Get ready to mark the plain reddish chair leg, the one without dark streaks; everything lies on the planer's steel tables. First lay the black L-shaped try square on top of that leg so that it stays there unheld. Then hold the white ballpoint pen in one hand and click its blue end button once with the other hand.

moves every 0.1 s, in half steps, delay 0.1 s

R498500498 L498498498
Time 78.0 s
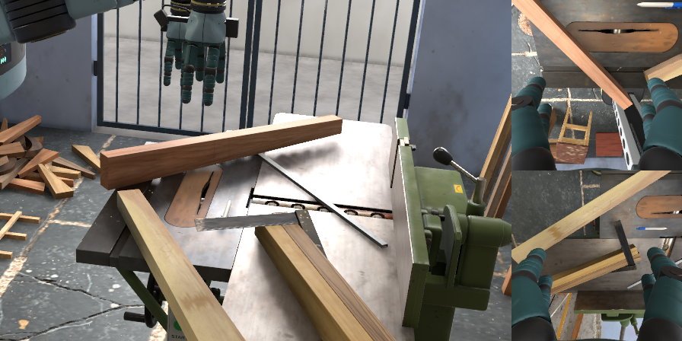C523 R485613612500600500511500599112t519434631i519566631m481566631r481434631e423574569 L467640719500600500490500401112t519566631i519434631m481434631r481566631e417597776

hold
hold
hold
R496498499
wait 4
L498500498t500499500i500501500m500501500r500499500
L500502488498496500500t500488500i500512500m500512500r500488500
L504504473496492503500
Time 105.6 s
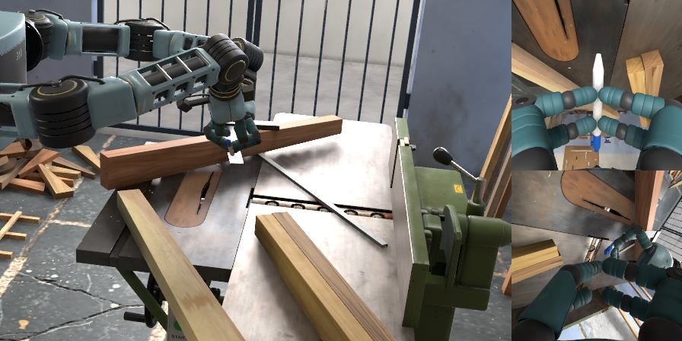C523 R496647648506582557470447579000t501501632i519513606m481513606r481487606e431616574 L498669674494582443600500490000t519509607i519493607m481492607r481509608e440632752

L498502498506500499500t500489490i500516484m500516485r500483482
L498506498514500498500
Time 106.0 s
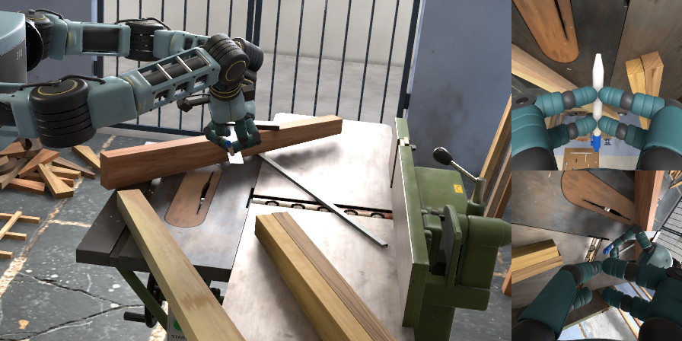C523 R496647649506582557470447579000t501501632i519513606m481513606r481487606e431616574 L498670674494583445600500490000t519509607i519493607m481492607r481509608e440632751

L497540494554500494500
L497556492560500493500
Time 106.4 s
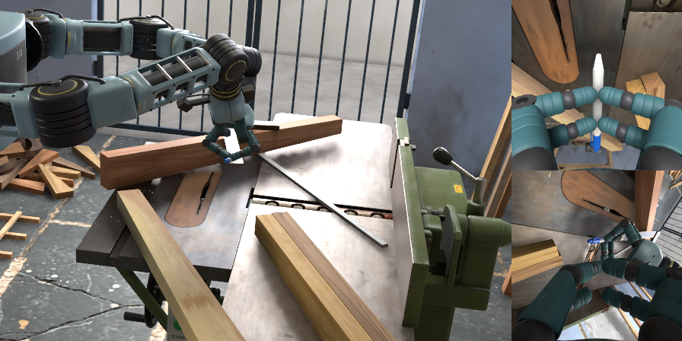C523 R496647649506582557470447579000t501501632i519513606m481513606r481487606e431616574 L498677674496595470600501490000t519509607i519493607m481492607r481509608e444629744

L498608498538500494500
L498608498528500496500
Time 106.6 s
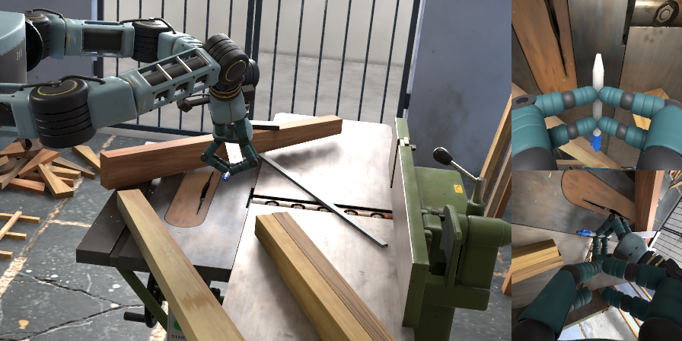C523 R496647648506582557470447579000t501501632i519513606m481513606r481487606e431616574 L498685674498599485600501490000t519509607i519493607m481492607r481509607e446629738

L498592498517500495500
L496574499512500498500
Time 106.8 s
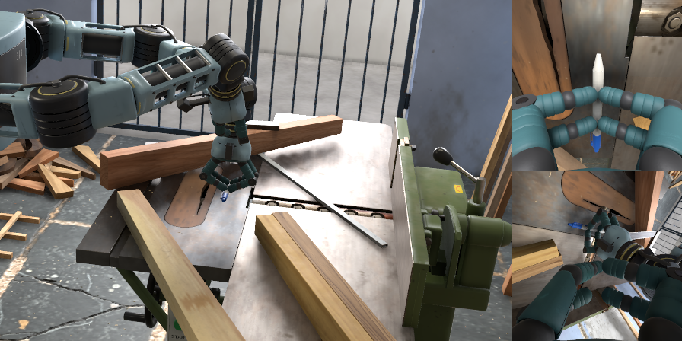C523 R496647648506582557470447579000t501501632i519513606m481513606r481487606e431616574 L498694674499600494600501490000t519509607i519493607m481493607r481509607e447632734

L496552499
L496538501t500491493i500513488m500513489r500486487
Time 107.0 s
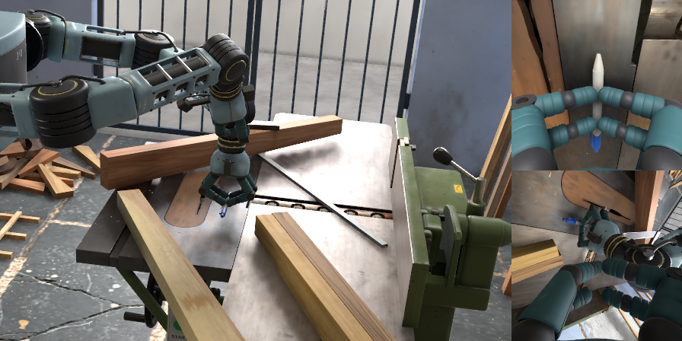C523 R496647648506582557470447579000t501501632i519513606m481513606r481487606e431616574 L498701674499600498600500490000t519509607i519493607m481493607r481508607e447634732

L498520500502500498500t500497498i500505497m500505497r500495497
Lt500501500i500499500m500499500r500501500
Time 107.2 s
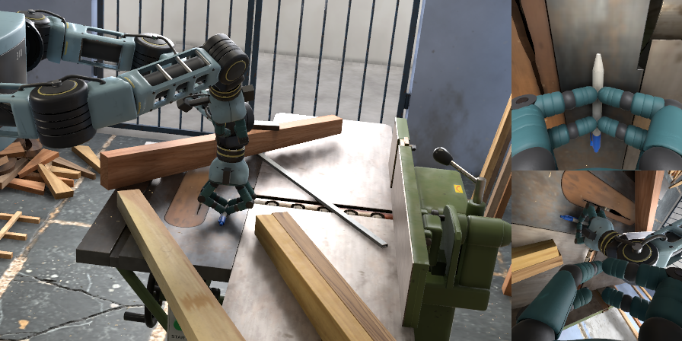C523 R496647648506582557470447579000t501501632i519513606m481513606r481487606e431616574 L498705674499600499599501490000t519509607i519493607m481493607r481508607e447636730

Lt500504500i500497500m500497500r500504500
Lt500506500i500494500m500494500r500506500
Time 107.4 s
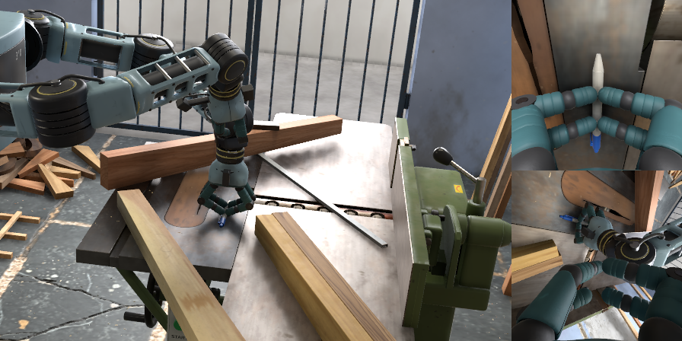C523 R495647648506582557470447579000t501501632i519513606m481513606r481487606e431616574 L498706674500600500600500490000t519509607i519492607m481492607r481509607e447636730

L498506500t500510502i500488501m500489501r500511502
Li500487502m500488502r500510502
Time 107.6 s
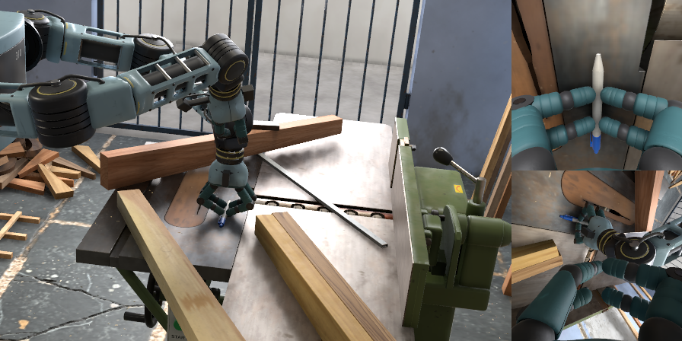C523 R496647648506582557470447579000t501501632i519513606m481513606r481487606e431616574 L498706674500600500599500490005t519512607i519490607m481490607r481511607e447636730

Li500491502m500492502r500506502
R496498501 Lt500503502i500494502m500494502r500504502
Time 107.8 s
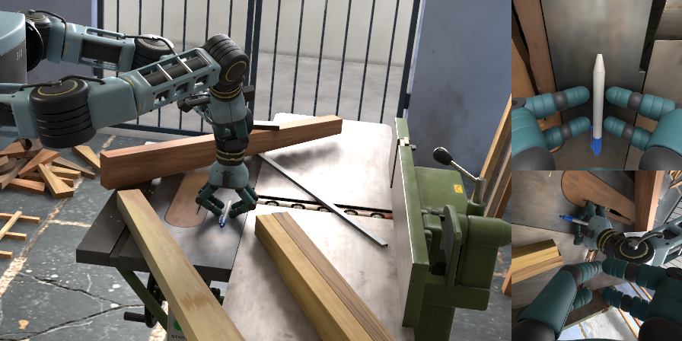C523 R496647648506582557470447579000t501501632i519513606m481513606r481487606e431616574 L498706674500600500599500490018t519517607i519483608m481484607r481517607e447636730

hold
Lm500498501
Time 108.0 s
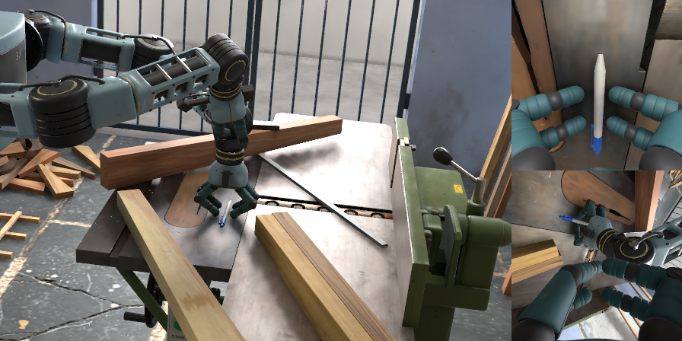C523 R496647648506582557470447579000t501501632i519513606m481513606r481487606e431616574 L498706674500600500599500490023t519519608i519480608m481481608r481519608e447636730

Lt500499499i500503499m500503499r500497499
Lt500496498i500507497m500507497r500494497
Lt500495497i500509496m500509496r500492496
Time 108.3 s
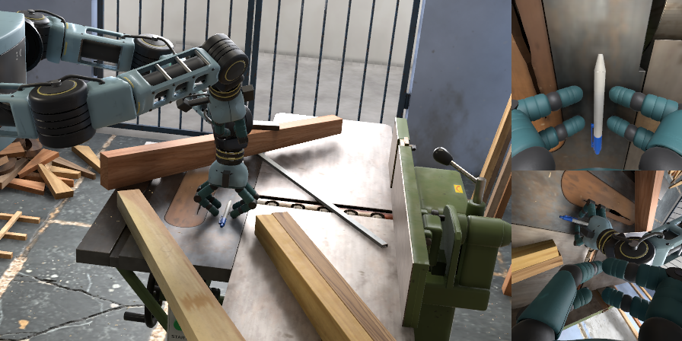C523 R496647648506582557470447579000t501501632i519513606m481513606r481487606e431616574 L498706674500600500599500490023t519519608i519480608m481480608r481518608e447636730

L498500500i500506497
L498488500t500503503i500497503m500496503r500504503
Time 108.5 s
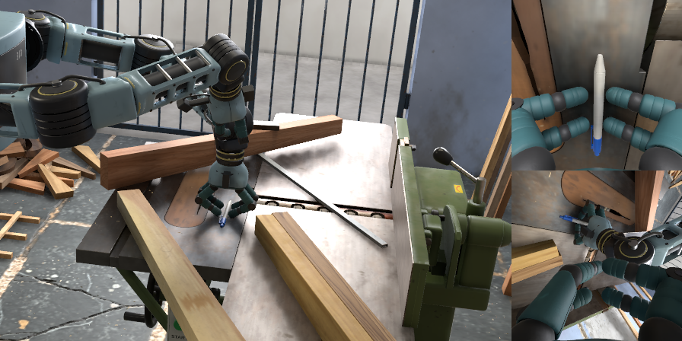C523 R496647648506582557470447579000t501501632i519513606m481513606r481487606e431616574 L498707674500600500599500490014t519516607i519485606m481486606r481514606e447636730

L498474500t500510503i500490504m500490504r500511504
L498448500t500515508i500484509m500483509r500517509
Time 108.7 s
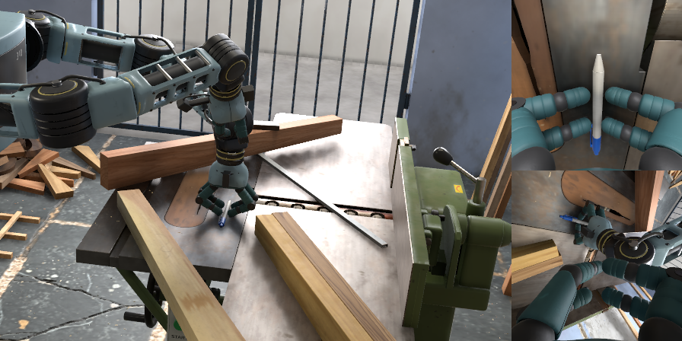C523 R496647648506582557470447579000t501501632i519513606m481513606r481487606e431616574 L498706674500600500599500490016t519517608i519485607m481485607r481514607e447636730

L498424500
L498400502
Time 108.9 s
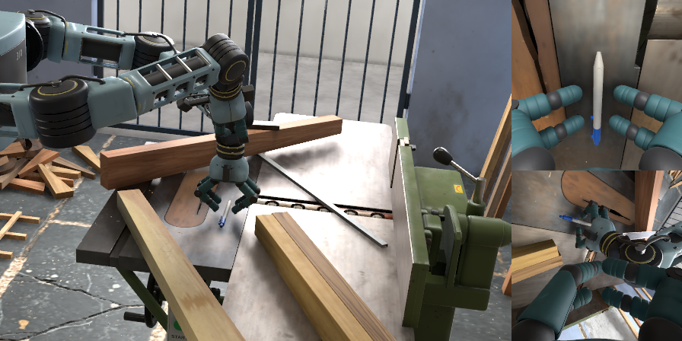C523 R496647648506582557470447579000t501501632i519513606m481513606r481487606e431616574 L498701674500600500600500490035t519526612i519476611m481476611r481524611e448635731

L498388502t500502501
L498388500
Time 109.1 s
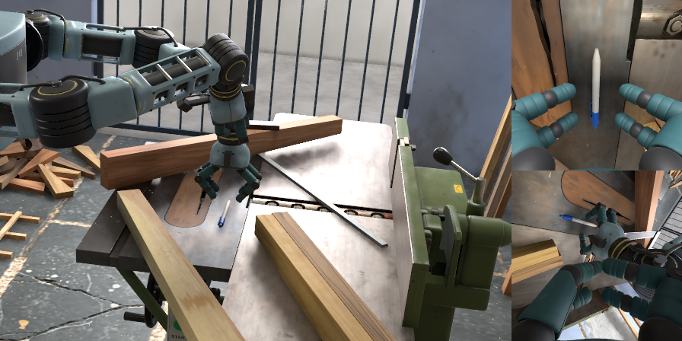C523 R496647648506582557470447579000t501501632i519513606m481513606r481487606e431616574 L498693674500600500600500490043t519530615i519471614m481471614r481529614e448631732

L498398500i500499500r500501500
L498422500
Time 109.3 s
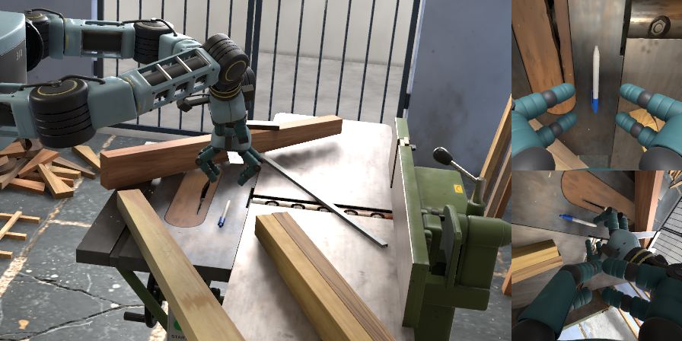C523 R496647648506582557470447579000t501501632i519513606m481513606r481487606e431616574 L498683674500600500600500490044t519530615i519470614m481470614r481530614e448627733

L496446501
L498472500
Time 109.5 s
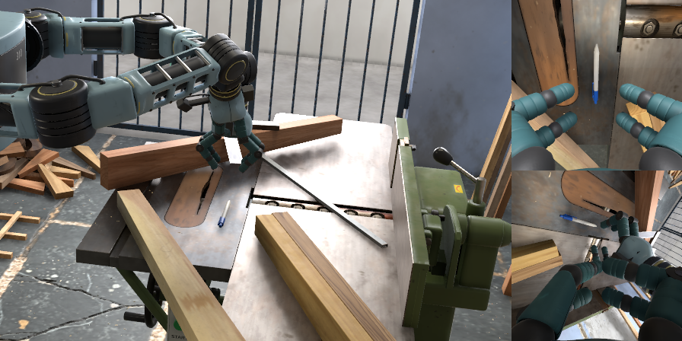C523 R496647648506582557470447579000t501501632i519513606m481513606r481487606e431616574 L498676674500600500600500490044t519530615i519470614m481470614r481530614e448624733

L498488500
hold
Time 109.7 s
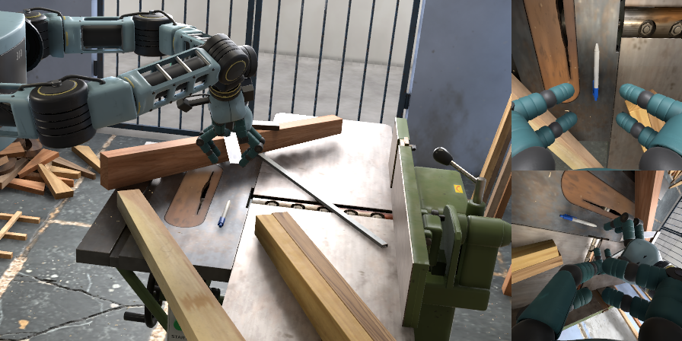C523 R496647648506582557470447579000t501501632i519513606m481513606r481487606e431616574 L498674674500600500600500490044t519530615i519470614m481470614r481530614e448623733

hold
hold
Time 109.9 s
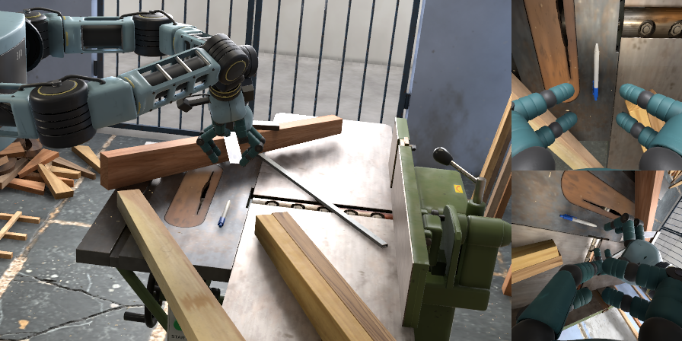C523 R496647648506582557470447579000t501501632i519513606m481513606r481487606e431616574 L498674674500600500600500490044t519530615i519470614m481470614r481530614e448623732

hold
hold
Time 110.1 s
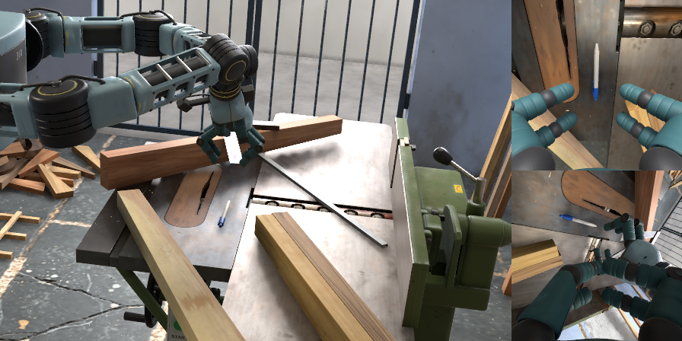C523 R496647648506582557470447579000t501501632i519513606m481513606r481487606e431616574 L498674674500600500600500490044t519530615i519470614m481470614r481530614e448623732

hold
hold
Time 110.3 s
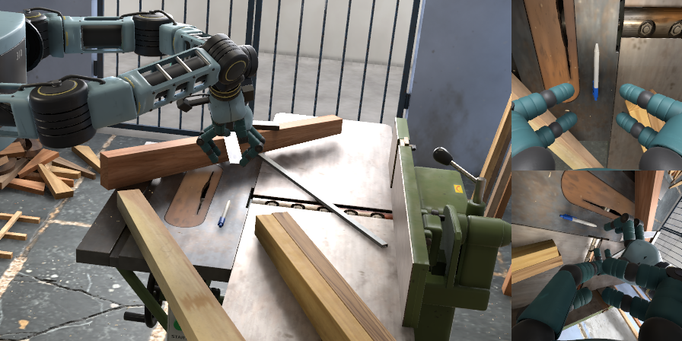C523 R496647648506582557470447579000t501501632i519513606m481513606r481487606e431616574 L498674674500600500600500490044t519530615i519470614m481470614r481530614e448623732

hold
hold
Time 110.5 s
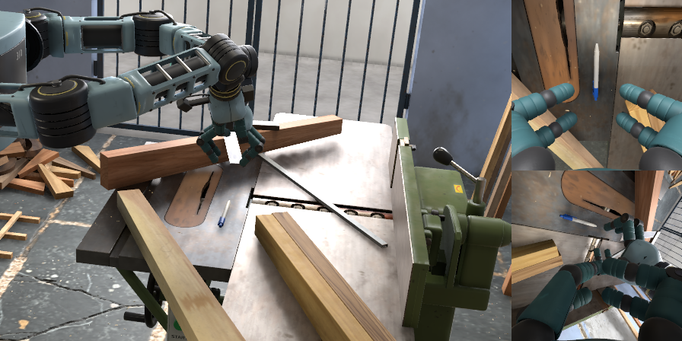C523 R496647648506582557470447579000t501501632i519513606m481513606r481487606e431616574 L498674674500600500600500490044t519530615i519470614m481470614r481530614e448623732

done
